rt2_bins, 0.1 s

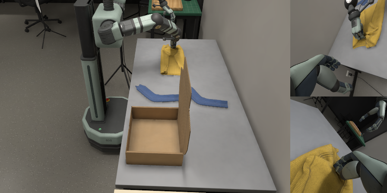R 488 172 799, -1 2 -100, 1 100 2, 0, tips 11 45 99, 18 48 105, 2 48 104, -10 45 102. L 457 411 926, -1 0 -100, -86 51 1, 60, tips 13 -3 105, 17 -76 105, 4 -75 106, -11 -76 102. Base. Camera 338 -1561 1702, -3 78 -63, 100 3 0

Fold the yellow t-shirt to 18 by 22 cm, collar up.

0 127 127 133 132 128 128 255 128 128 128 128 128 128 128 128 128 128 128 128 128 128 128 128 128 128 65 128 128 128 128 128 128 128 128 128 128 128 128 128 128 128
